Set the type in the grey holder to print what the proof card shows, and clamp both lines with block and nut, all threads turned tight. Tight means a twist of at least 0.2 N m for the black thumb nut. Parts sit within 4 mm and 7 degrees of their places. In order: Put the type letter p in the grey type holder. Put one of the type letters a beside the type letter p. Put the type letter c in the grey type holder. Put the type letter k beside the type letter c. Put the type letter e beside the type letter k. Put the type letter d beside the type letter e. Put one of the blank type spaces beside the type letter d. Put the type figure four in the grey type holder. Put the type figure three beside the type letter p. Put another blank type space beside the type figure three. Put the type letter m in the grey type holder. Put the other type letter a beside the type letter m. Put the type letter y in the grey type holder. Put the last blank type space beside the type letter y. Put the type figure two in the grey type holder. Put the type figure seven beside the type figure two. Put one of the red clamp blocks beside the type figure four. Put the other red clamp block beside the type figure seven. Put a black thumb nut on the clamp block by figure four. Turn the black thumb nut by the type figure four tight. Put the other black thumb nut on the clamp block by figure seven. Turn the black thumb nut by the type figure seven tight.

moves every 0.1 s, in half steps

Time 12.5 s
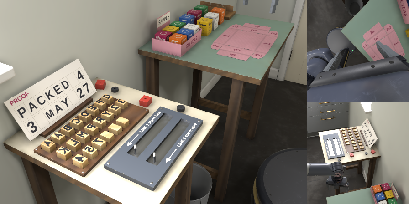C535 R595595528501600499441501581110e661509483

hold
B502501498
B505505492
B511510484
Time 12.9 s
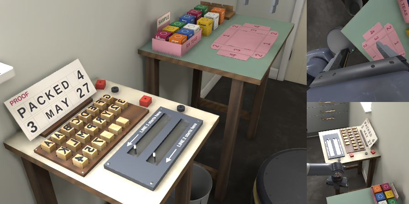C535 R595595528501600499442501581110e661509482

B517515475
B523519467
B528523460
B533526454
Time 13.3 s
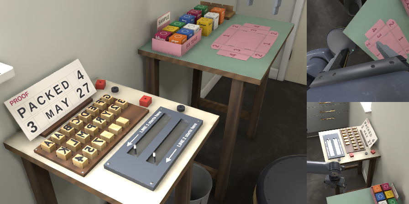C535 R597595525500600499450501587110e658509473

B537529447
B541532441
B545536436
B549539431
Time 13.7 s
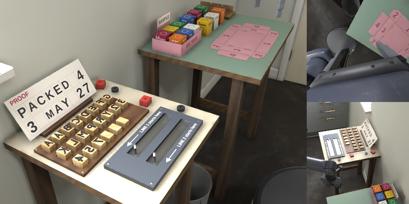C535 R600595518500600499469501595110e650509457

B552540428
B554541425
R498500500 B555542423
B557543421
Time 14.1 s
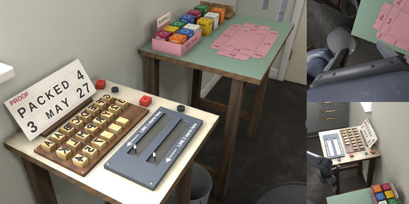C535 R601595510500600499489501599110e636509439

B556542422
B556542421
B555542423
B554541425
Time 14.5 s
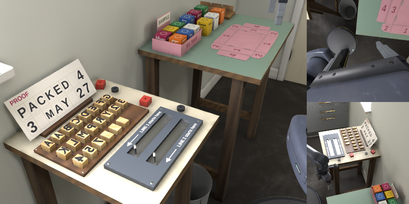C535 R600595501500600499515501599110e617509424

B551539428
B548537432
B544535437
B541533442
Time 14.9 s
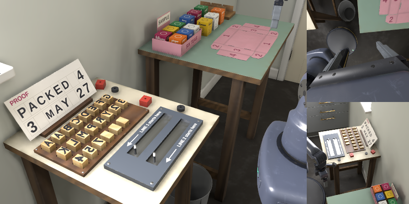C535 R598595494500600499535501594110e599509415

B536529449
B531525456
B526521462
B521517469
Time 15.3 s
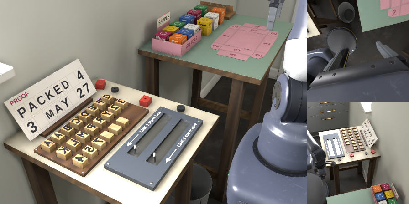C535 R596595490500600499546501589110e585509411

B516513477
B510509485
B504504494
hold
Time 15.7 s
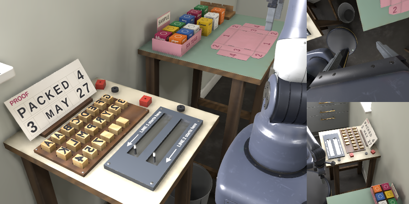C535 R595595488500600499550501586110e580509410

hold
hold
hold
R484500490500494500460
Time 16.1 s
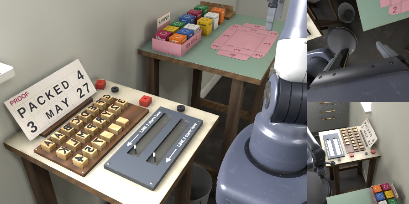C535 R595595488500600499550501587110e580509410

R465502482502488498460
R443504471502482498460
R426506462500476500460
R413506455500472500460
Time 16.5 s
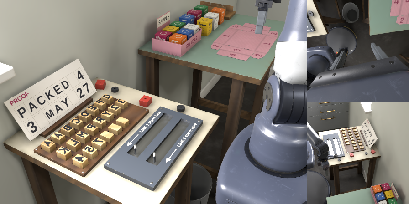C535 R583596483500600500538500592080e577508403

R410506454500472500464
R408508454500470502500
R408508452500470502500
R408510452500470502500
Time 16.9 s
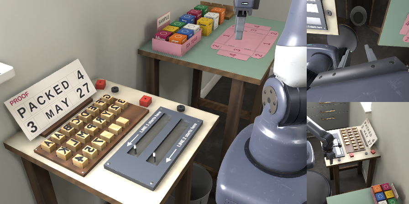C535 R561598471500600500514499599044e576507394

R408512454500470502500
R408512454498470500500
R408512454498468500500
R406516453500468502500
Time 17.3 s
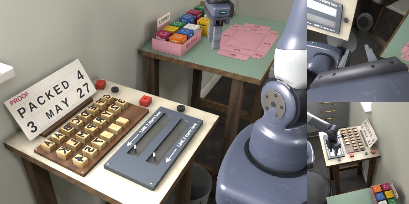C535 R541600460501600500490500599044e575507391

R408516454500470502500
R408518454500470502500
R408520454498470502500
R408522454498470502500
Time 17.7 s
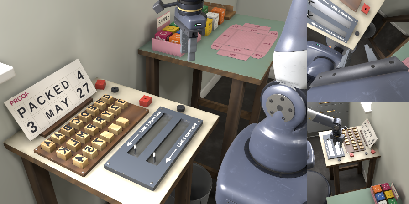C535 R521605450501600500467500595044e572507394

R407524456500470502500
R410524454500468502500
R411524457500470502500
R409528456500470502500
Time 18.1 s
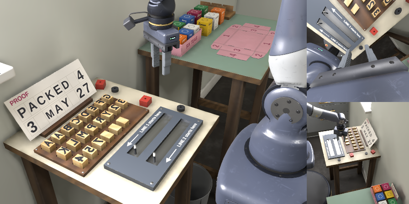C535 R501610440500600500446500584044e563508398

R407530456500470502500
R412530455500470500500
R412532455498470500500
R411534457498470502500
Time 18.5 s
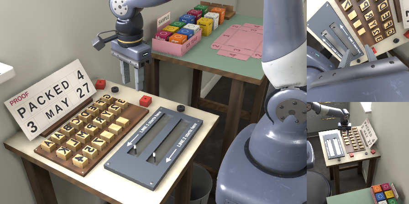C535 R482617429501600500428501570044e549512401

R413536457500470502500
R422532461500472502500
R434526465500476502500
R452518475500482502500
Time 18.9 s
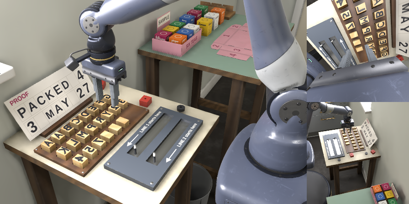C535 R467623422501600500417500556044e535518402

R468512485500488502500
R485506493
hold
hold
hold
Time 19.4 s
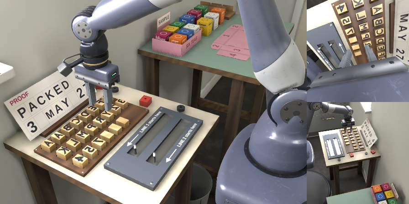C535 R462625419500600500414500551044e531520401

hold
hold
hold
R503496503
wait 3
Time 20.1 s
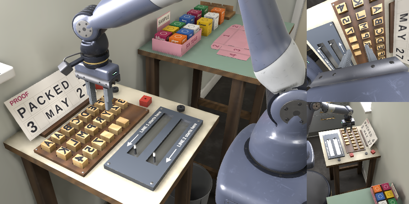C535 R463625420500600500414500551044e531520401

R489516504500500498500
R476536507
R467550509
R465554511
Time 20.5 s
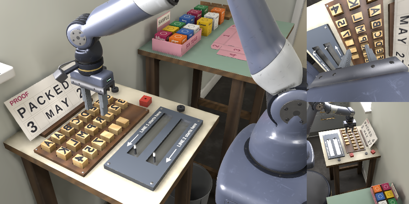C535 R458632421501600500414501551044e525524403

R471556510
R480548506500498500500
R491534502
R498520502
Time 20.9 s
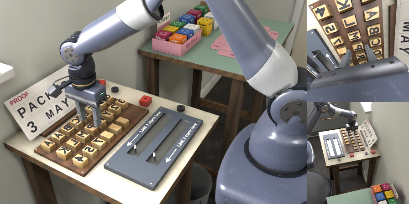C535 R453642422502600500414501551044e517531405

R502508500
hold
hold
R502498500
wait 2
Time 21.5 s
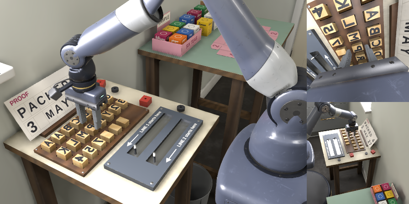C535 R453644422501600500414501551044e516532405

R502512500
R502526500
R502524500
R502512498
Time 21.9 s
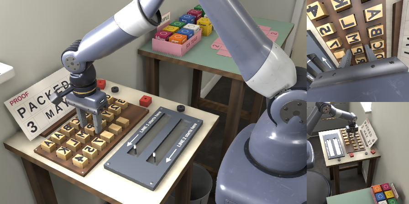C535 R453648422501600500414501551044e514533406

R502504498
hold
hold
R502498500500502502481
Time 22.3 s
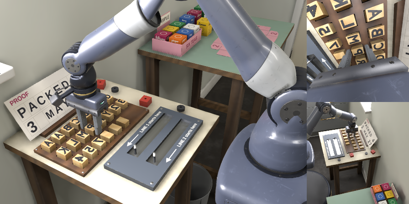C535 R453649422501600500414501551043e514534406

hold
R502498500500500500500
hold
hold
hold
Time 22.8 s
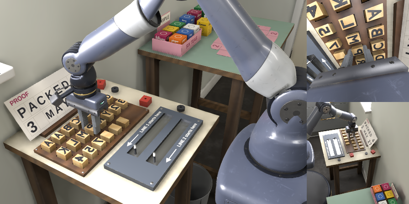C535 R453649422501600500414501551033e514534406

R502474500
R506452501
R527456508
R550474515
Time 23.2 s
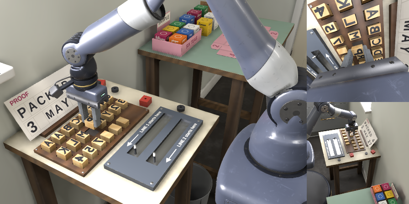C535 R454642422501600500414500551033e518530405

R571486521
R585494524
R591498525
R591498525
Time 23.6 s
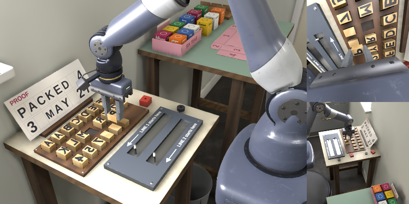C535 R470640427500600500414500551033e529522407

R591498525
R591500525
R591500525
R589500525
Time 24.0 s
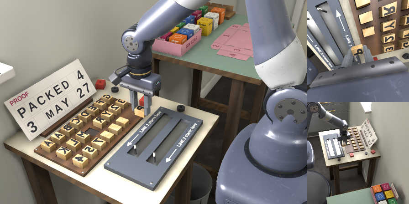C535 R492640433500600500414500551033e540517408

R583502524
R570504519
R550506515
R533510509
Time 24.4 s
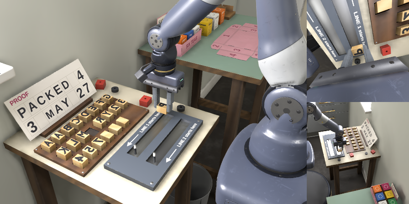C535 R506641437500600500414500551033e548514409

R515518505
R506524501
R502518500
hold
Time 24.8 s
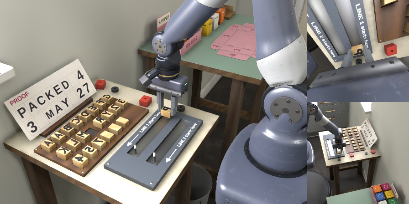C535 R509645438501600500414501551033e546515411

hold
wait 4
R498500500
hold
hold
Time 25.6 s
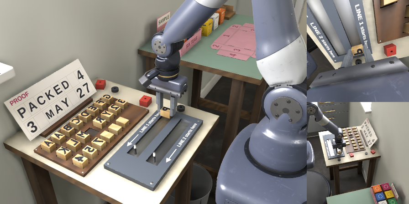C535 R509645438501600500414501551033e545515412

hold
R502504498
R503508497
R500508498
R500504502
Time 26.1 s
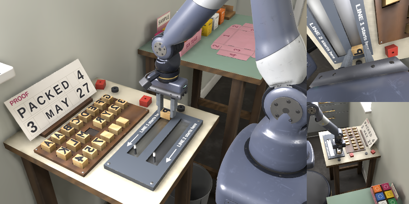C535 R509646438501600500414501551033e544516412

R502502502
R504502501
R503506503
R503510505
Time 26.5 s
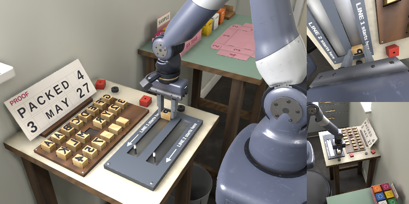C535 R509647438501600500414501551033e544516413

hold
hold
R500502500500500500511
hold
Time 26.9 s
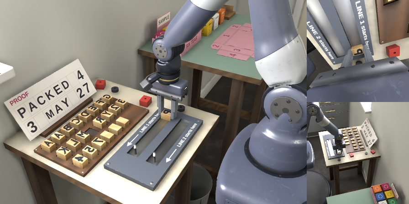C535 R509648438501600500414501551035e543516413

hold
hold
R502494500
R502476500
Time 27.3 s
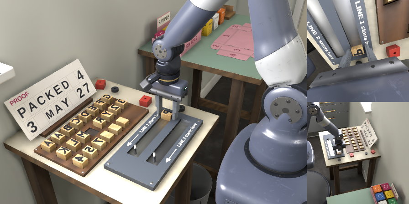C535 R509648438501600500414501551044e544516413

R496458499
R475462493
R450480483
R425492476
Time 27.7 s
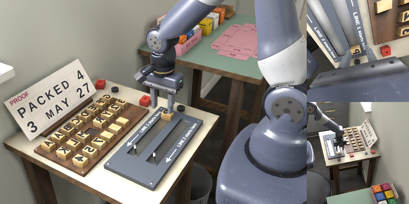C535 R504641437501600500414501551044e545515409

R412498471
R408500470
R408498470
R406498470
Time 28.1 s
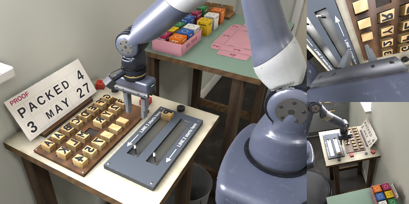C535 R486641431501600500414501551044e535519408

R406498470
R406500470
R408500470
R408498470
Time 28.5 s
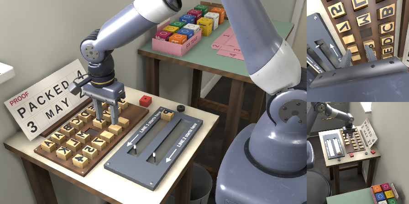C535 R465641424501600500414501551044e523526405

R410498473
R408498470
R410500471
R421504475
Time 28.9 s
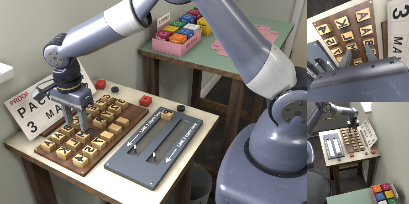C535 R442641417501600500414501551044e511536403

R437508480
R456508485
R475508491
R491504496
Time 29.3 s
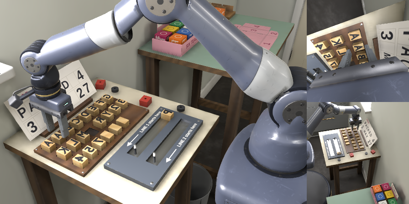C535 R431644413501600500414501551044e504544401

hold
hold
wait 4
R503498503
hold
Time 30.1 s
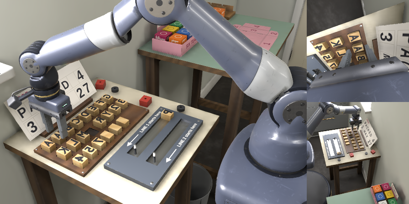C535 R431644413501600500414501551044e504544401

R504496501
hold
hold
R502514500
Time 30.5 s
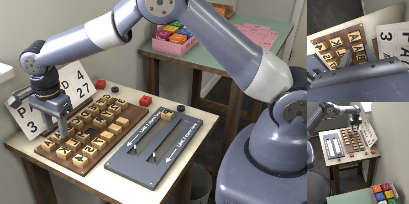C535 R431644413501600500414501551044e504544401

R500526500
R502522500
R502510500
R502504500
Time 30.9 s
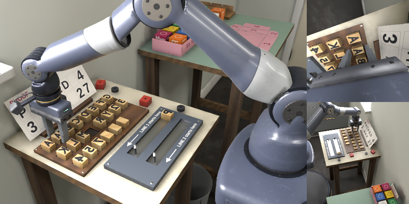C535 R431648413501600500414501551044e502546401

hold
hold
R502498500500500500481
hold
hold
